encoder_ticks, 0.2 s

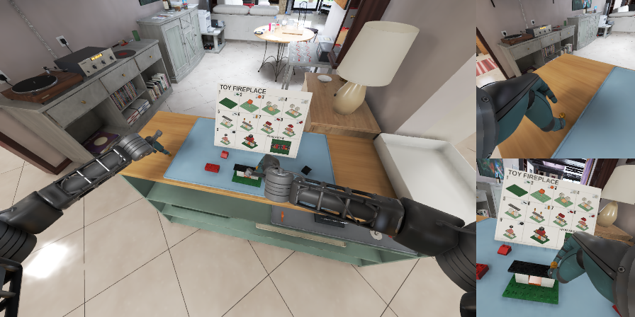R joints 91 26 -105 101 34 -60 117, 613 15 87, 24 37 -90, 96 -23 16, 4, tips 18 37 124, 15 67 125, 7 45 62, -10 43 56. L joints 53 64 -59 90 38 -62 100, 655 468 55, 37 -23 -90, -51 -86 1, 24, tips 15 -20 124, 15 -74 126, 7 -44 74, -10 -40 66. Torso joints 340. Base. Camera 234 16 618, 61 13 -78, 21 -98 0
3082,2347,851,3193,2438,1364,3374,4,18,37,124,15,67,125,7,45,62,-10,43,56,2655,2781,1380,3069,2480,1342,3188,24,15,-20,124,15,-74,126,7,-44,74,-10,-40,66,340,0,0,2048

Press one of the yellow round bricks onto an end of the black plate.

3091,2353,860,3215,2448,1347,3372,3,18,38,124,15,66,125,7,45,62,-10,43,56,2655,2781,1381,3069,2481,1342,3188,24,15,-20,124,15,-73,126,7,-44,75,-10,-40,66,339,0,0,2048
